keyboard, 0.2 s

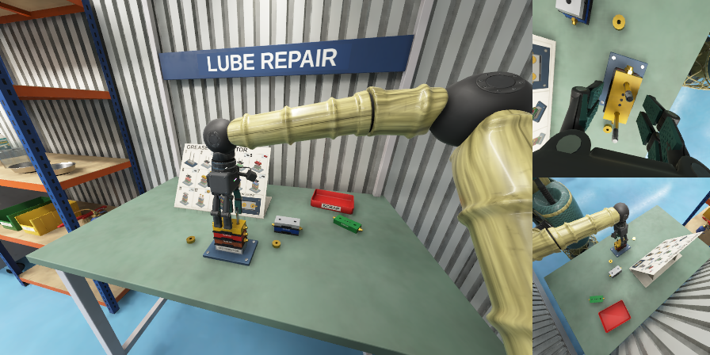R -112 303 447, 0 100 0, -23 0 -97, 66. Base. Camera 435, 0 38 93, 100 0 0

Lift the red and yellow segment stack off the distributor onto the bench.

> f28
